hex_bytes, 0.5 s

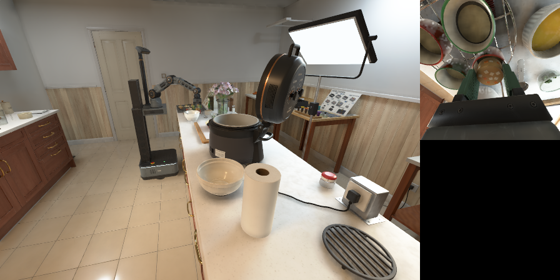R -147 454 1995, 0 100 0, 100 0 6, 48. Base. Camera 545, 0 40 92, 100 1 0

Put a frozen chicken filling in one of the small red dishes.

7FE80285480080080053A800800800
